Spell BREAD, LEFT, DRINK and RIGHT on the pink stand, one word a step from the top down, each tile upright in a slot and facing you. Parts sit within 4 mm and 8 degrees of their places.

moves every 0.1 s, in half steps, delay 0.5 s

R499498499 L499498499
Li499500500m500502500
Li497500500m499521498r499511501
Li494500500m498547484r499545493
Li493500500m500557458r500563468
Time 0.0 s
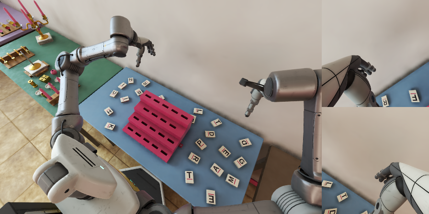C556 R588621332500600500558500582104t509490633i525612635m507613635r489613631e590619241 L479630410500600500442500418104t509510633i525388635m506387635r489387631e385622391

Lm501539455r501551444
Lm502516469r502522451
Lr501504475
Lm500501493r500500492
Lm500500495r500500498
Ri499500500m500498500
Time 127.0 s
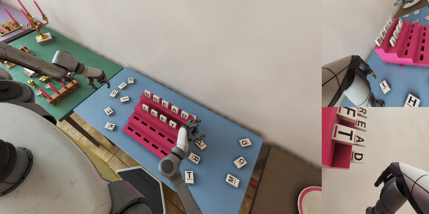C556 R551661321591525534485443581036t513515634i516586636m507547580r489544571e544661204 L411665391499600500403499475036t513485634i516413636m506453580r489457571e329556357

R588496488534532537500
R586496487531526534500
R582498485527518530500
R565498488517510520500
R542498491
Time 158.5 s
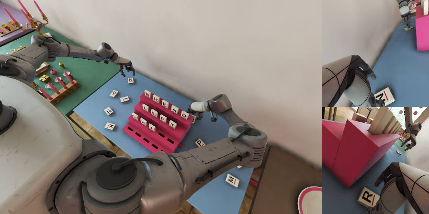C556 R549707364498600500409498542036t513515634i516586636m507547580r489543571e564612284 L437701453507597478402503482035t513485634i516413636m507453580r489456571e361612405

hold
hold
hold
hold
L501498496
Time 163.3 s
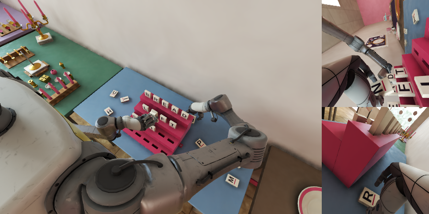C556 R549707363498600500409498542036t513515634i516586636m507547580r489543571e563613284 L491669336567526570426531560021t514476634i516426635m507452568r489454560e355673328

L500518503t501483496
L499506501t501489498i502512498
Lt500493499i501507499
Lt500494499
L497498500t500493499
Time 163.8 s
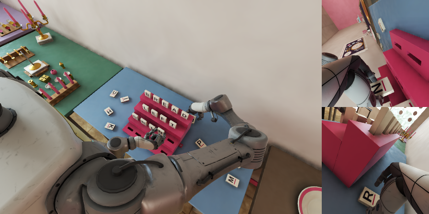C556 R549707363498600501409498542036t513515634i516586636m507547580r489543571e563613284 L498686327557524579418505558021t514476634i516426635m507452568r489454560e366676321

Lt500493499
L496498501
L494498503
hold
hold
hold
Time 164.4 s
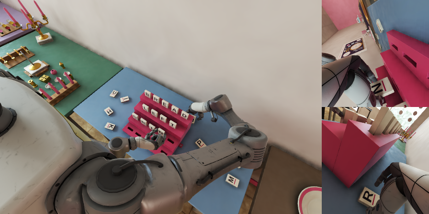C556 R549707363498600501409498542036t513515634i516586636m507547580r489543571e563613284 L498687327557525578419505558022t514477634i516425635m507452568r489454560e366676322

L497506500501500499500
L499514501
L499516501
L497516500
L497516500
L497516500
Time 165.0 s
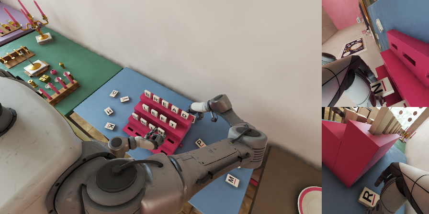C556 R549707363498600501409498542036t513515634i516586636m507547580r489543571e563613284 L498687327557525578419505558023t514477634i516425635m507452568r489454560e365676322

L497514500t500492498i501511498
Lt500494499i501509499
Lt500492498i502510498
Lt500493499i502509498
Lt500495499i501506498
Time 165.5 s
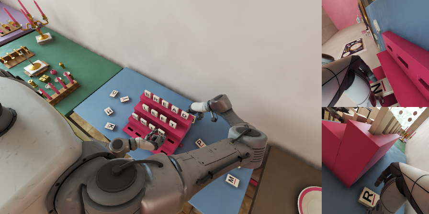C556 R549707363498600501409498542036t513515634i516586636m507547580r489543571e563613284 L498691327558524578419506558022t514477634i516425636m507452568r489454560e365676323

L497502500t500498500i500502500
L497506500t500501500i499500500
L497506500i499500500
Lt500501500i500499500
L494498497t500501500
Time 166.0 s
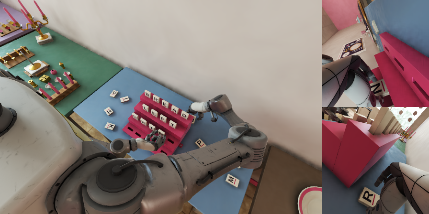C556 R549707363498600501409498542036t513515634i516586636m507547580r489543571e563613284 L498693327558524578419506558022t514477634i516425636m507452568r489454560e366676323

L493496493t499503500i500497500
L487494485t499506500i500493500m500501504r500501503
L483492475t499508500i501491500m500501507r500502506
L484490465496510499500t499505500m500502508r500503507
L491488458491524497500t500501500m500500506r500501506e487494533
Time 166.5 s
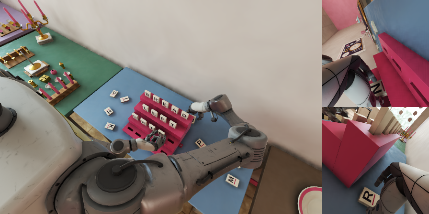C556 R549707363498600501409498542036t513515634i516586636m507547580r489543571e563613284 L498694328558524578419505558025t514478634i515423636m507452568r489454560e366676324

L496492456487538496500m500500505r500500505e490490567
L496496456483550497500
L487500465479554502500
L476500470479556504500i500501500e489474593
L463500480479556510500
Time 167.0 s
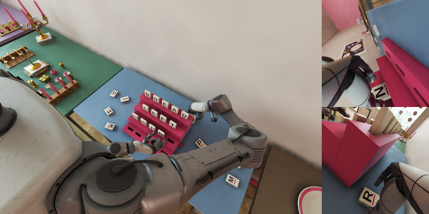C556 R549707363498600501409498542036t513515634i516586636m507547580r489543571e563613284 L495693321561525575422507562036t513486634i516413636m507454576r489457567e362675324

L452502489480554517500e486466585
L439502499482552524500
L429502509485550530500
L421502520490546535500
L415504529493542541500
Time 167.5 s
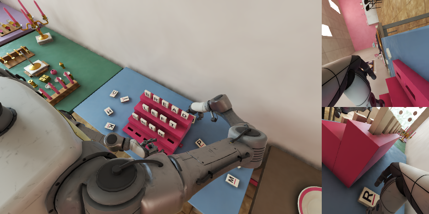C556 R549707363498600500409498541036t513515634i516586636m507547580r489543571e563613284 L493693310586535536455519587035t513485634i517413636m507453580r489456571e359670346

L410504537497538545500
L407504543503536548500
L404502549509532551500
L404500557512528554500
L407498563514524554500
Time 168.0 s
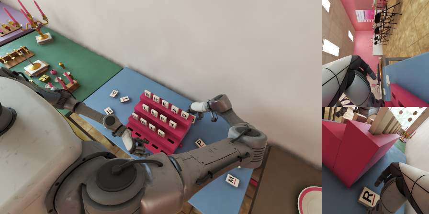C556 R549707363498600500409498542036t513515634i516586636m507547580r489543571e563613284 L477695309583556496487525596035t513485634i517414636m507453580r489456571e358657370

L410498566519522552500
L413496568523522554500
L417496573526520554500
L424498574526520554500
L430504574526518551500
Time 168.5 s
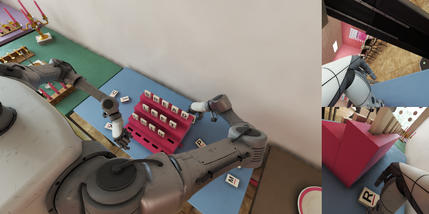C556 R549707363498600500409498542036t513515634i516586636m507547580r489543571e563613284 L449697321543588479507520598035t513485634i517414636m507453580r489456571e364628399

L445524564521516544500
L461544548517514534500
L478546528510510521500
L492536511506504511500
L499520501
